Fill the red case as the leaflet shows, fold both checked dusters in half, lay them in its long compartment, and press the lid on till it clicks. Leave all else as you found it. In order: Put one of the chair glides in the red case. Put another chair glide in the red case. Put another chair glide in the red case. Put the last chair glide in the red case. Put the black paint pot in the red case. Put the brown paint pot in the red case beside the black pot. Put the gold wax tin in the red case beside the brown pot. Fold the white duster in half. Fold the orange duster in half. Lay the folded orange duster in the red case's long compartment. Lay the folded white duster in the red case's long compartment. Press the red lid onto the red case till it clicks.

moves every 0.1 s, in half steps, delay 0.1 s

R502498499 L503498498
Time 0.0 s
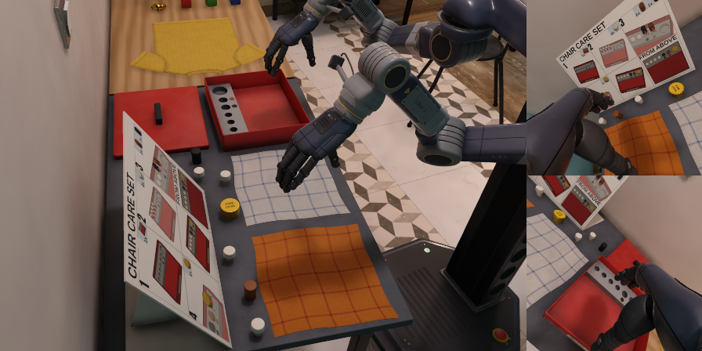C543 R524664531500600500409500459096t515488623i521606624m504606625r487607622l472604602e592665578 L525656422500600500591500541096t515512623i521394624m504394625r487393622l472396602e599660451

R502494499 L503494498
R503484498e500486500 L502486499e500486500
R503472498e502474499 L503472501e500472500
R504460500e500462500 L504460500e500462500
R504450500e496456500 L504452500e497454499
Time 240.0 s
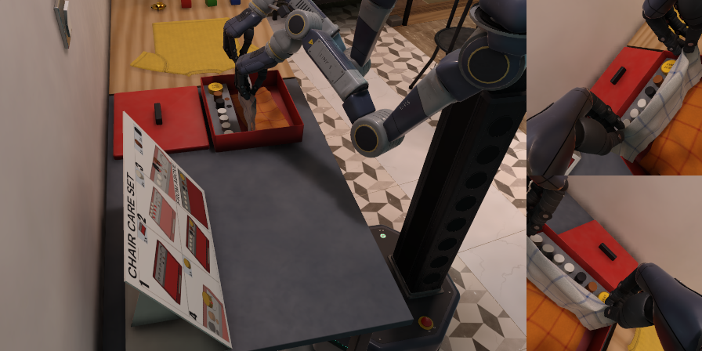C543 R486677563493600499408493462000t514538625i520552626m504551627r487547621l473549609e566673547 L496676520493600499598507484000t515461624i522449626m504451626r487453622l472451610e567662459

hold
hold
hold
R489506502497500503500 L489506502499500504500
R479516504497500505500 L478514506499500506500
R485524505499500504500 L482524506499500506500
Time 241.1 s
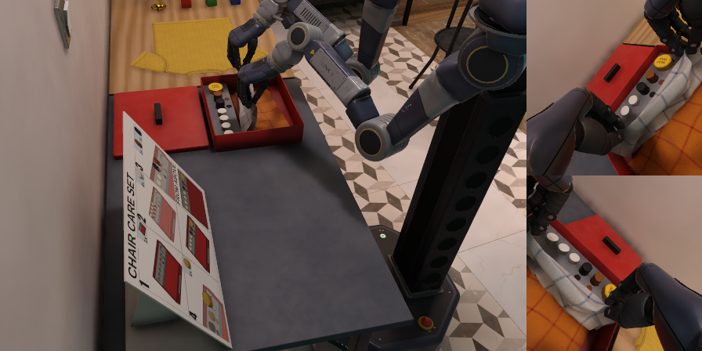C543 R493687566492600499408492462000t514538625i520553626m504551627r487547621l473549609e575674542 L500686523492600499598507483000t515461624i522449626m504451626r487453622l472451610e572665458

R560544509502500490500 L553544509502500490500
R554550507503500488500 L545550508503500488500
R544556505503500486500 L538556506503500486500
R532558503501500486500 L528560502501500486500
R522550503501500488500 L518552500501500488500
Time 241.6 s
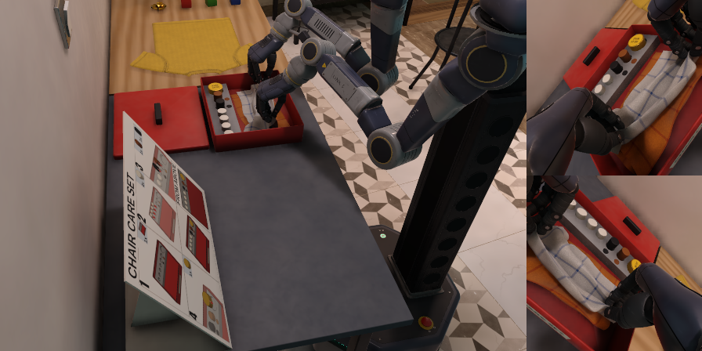C543 R506701568504600500408503462000t514538625i520553626m504551627r487547621l473549609e584675537 L512701525504600500599496484000t515461624i522449626m504451626r487453622l472451610e577668456

R514538501502500490500 L512538501502500490500
R506520499 L508518500
L504504499
hold
R502498498
hold
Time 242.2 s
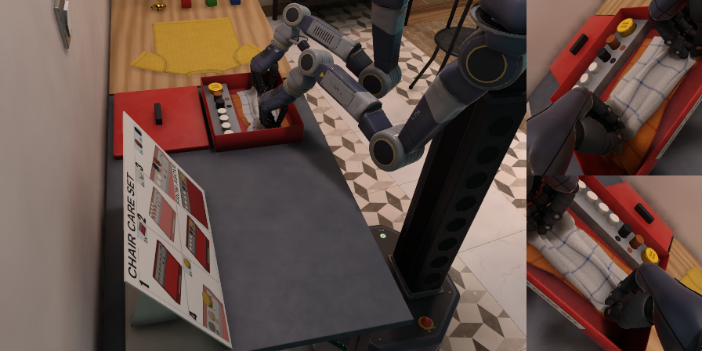C543 R508707569508600501408508462000t514538625i520553626m504551627r487547621l473549609e585675537 L513706525508600501598492484000t515461624i522449626m504451626r487453622l472451610e578668455

R498478498 L500480498
R494446499499500504500 L498448498499500504500
R494426499499500506500 L498426500501500506500
R498424500499500506500 L502422500499500506500
R505426503501500506500 L512424501499500506500
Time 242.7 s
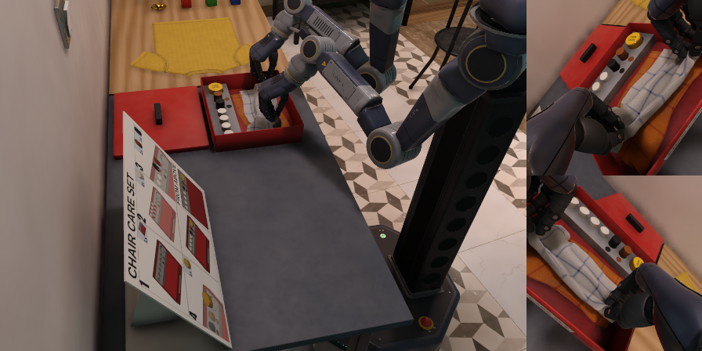C543 R506693568504600500408504462000t514538625i520553626m504551627r487547621l473549609e580675539 L513692525505600501599495484000t515461624i522449626m504451626r487453622l472451610e576667457

R515428505499500504500 L525428505499500506500
R527432506499500504500 L537434508499500504500
R537436510499500504500 L543436507499500504500
R537446508 L543444507
R531456507500500502500 L539456508500500502500
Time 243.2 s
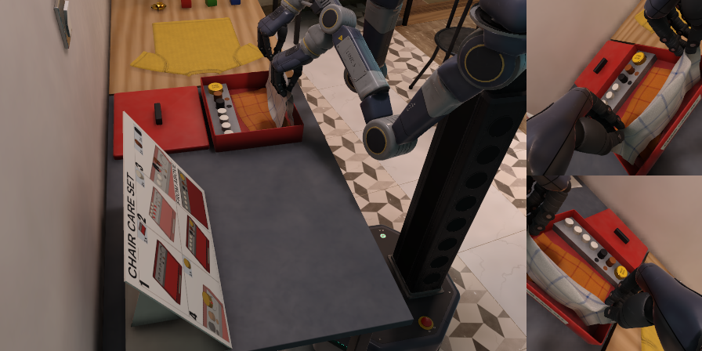C543 R513675571500600500408500462000t514538625i520553626m504551627r487547621l473549609e575674543 L522675527501600500599500484000t515461624i522449626m504451626r487453622l472451610e574665461

R520470504 L525472505
R510488502 L510488500
hold
hold
hold
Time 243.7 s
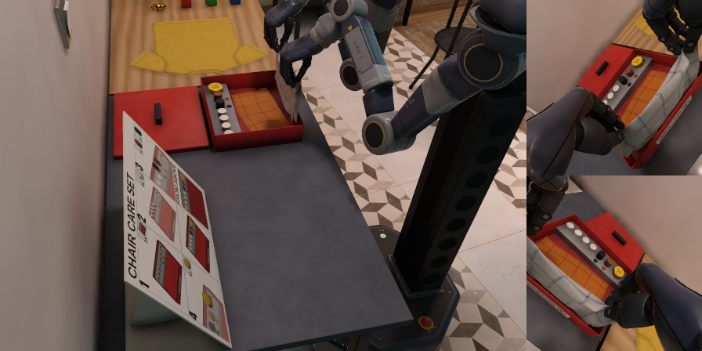C543 R516672571500600500408500462000t514538625i520553626m504551627r487547621l473549609e573674544 L525671528500600500599500484000t515461624i522449626m504451626r487453622l472451610e574664463

R502498498
hold
hold
hold
hold
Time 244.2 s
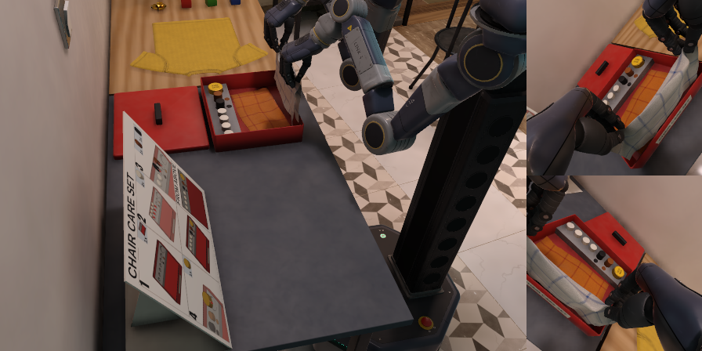C543 R516672571500600500408500462000t514538625i520553626m504551627r487547621l473549609e573674544 L525671528500600500599500484000t515461624i522449626m504451626r487453622l472451610e574664463

hold
hold
hold
hold
hold
R498516498 L502518498
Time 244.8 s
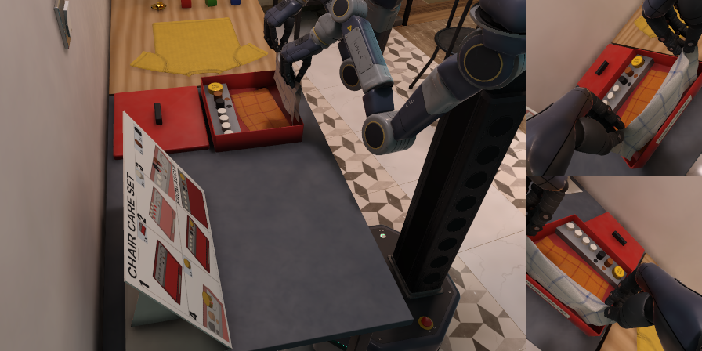C543 R516672571500600500408500462000t514538625i520553626m504551627r487547621l473549609e573674544 L525671528500600500599500484000t515461624i522449626m504451626r487453622l472451610e574664463

R493536496 L498536498
R479540491 L483540494
R462538488 L468538489
R450538485 L458540487
R447538482 L453540488
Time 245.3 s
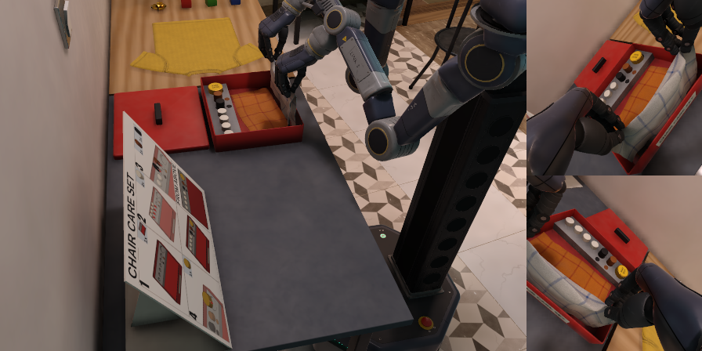C543 R509681570500600500408500462000t514538625i520553626m504551627r487547621l473549609e576674541 L520681527500600500599500484000t515461624i522449626m504451626r487453622l472451610e576666459

R448540485500500500500 L454540486500500500500
R452544486500500498500 L458544487500500498500
R454546486502500498500 L460548487503500497500
R456548486502500498500 L462548488503500497500
R464552488 L468552489
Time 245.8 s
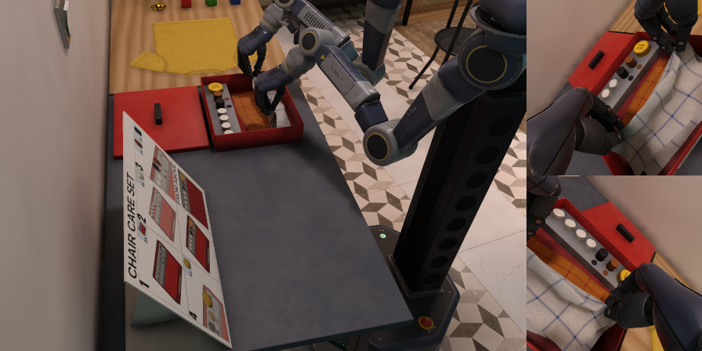C543 R495694566503600500408502461000t514538625i520553626m504551627r487547621l473549609e574674542 L507694524503600501599497484000t515461624i522449626m504451626r487453622l472451610e574666457

R472554490 L475554493
R483546492 L483548494
R491534496 L491534496
R497518497 L497518495
hold
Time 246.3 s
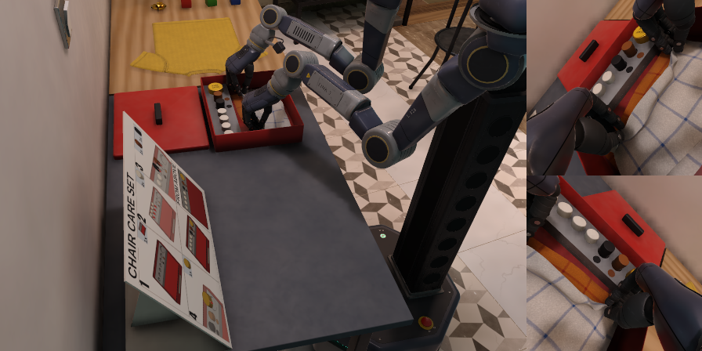C543 R488706564503600500408503462000t514538625i520552626m504551627r487547621l473549609e575674542 L501706523503600501599497484000t515461624i522449626m504451626r487453622l472451610e574666456

hold
R500498500
hold
hold
hold
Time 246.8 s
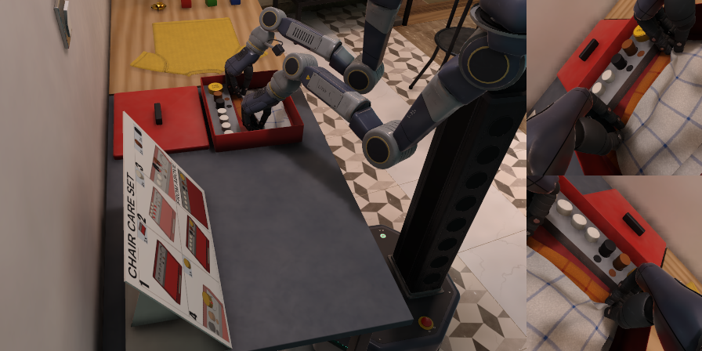C543 R488707564502600500408502462000t514538625i520552626m504551627r487547621l473549609e575674542 L501706522503600501599497484000t515462624i522449626m504451626r487453622l472451610e574666456

hold
R502498498500500498500t502516494i500493497m500495497r500504501l499504501 Lt501487495i498506497m500500498r500496501l499497500
Rt501501498i501506500m500507499r500511501l498513501 Lt500501498i499494500m500490499r500489501l499488501
Rt501489499i501515500m500514499r500520501l499520501 Lt500512500i499485501m500486500r500481500l500481500
Rt501485499i500517499m501517498r500516500l500516500 Lt500516501i499483500m500482501r500485500
Ri500513499m500511499r501508499l501508499 Li500486499r501492499l501492499
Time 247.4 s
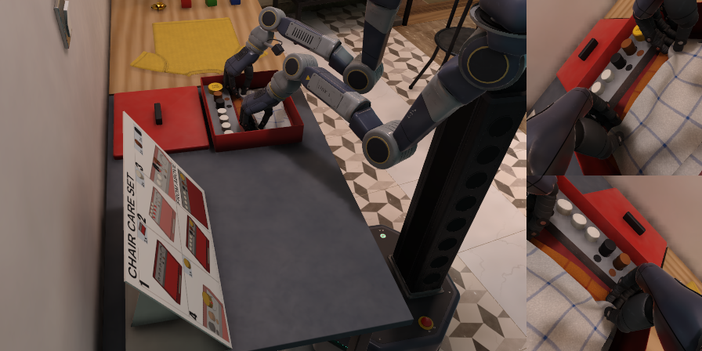C543 R488707565504600501408503462016t515531624i521564626m504560625r487563622l471567610e574674542 L501706522503600501599497484017t515470624i521437626m504438625r487437622l472434610e574666456

Rt500493500i500505500m500513500r500506499l501505499 Lt500506500i500494499r500493500l501494499
Rt500498500i500501500m500512501r500506500
Rm500512501r500505500
Rm500509501
Rm500508502
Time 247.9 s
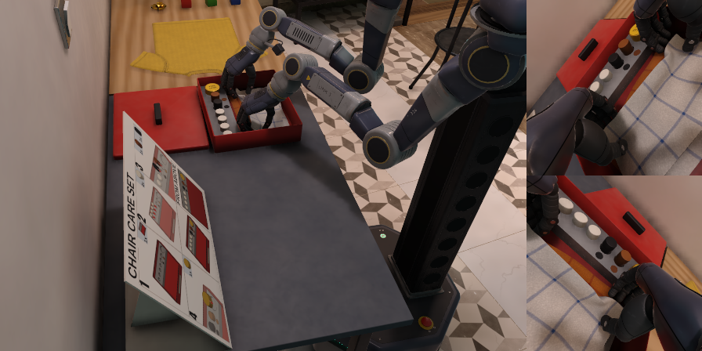C543 R488707565503600501408503462031t515524624i521569625m504570624r488570621l472571609e574674542 L501706522503600501599497484030t515475624i521431625m504431626r487430622l473428609e574666456

R500500498 L502500500
Rr500499500
R502500498m500507502 L504500499
Rm500506502 L504500499
R502502498 L504500501
R503500497m500504501 L506498501
R503500497500500500500
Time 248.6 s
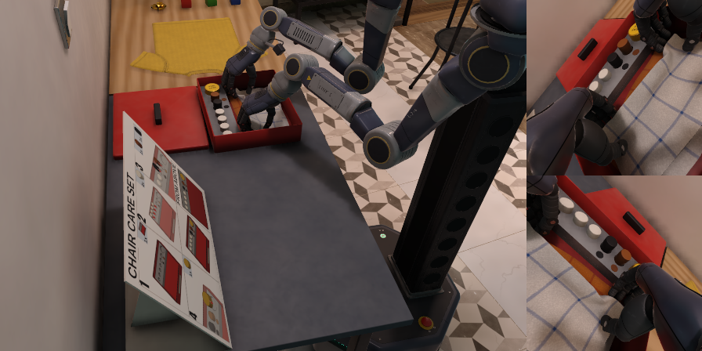C543 R489707565503600501408503462032t515524624i521569625m504572626r488569621l472571609e575674542 L502707523503600501599497484030t515475624i521431625m504431626r487430622l473428609e574666456

R503498497m500502501 L502498498
R502492498m499501501 L502492498
R502484498 L502482498
R500474498m500499500 L500472498
R498462498m500496499 L498462498
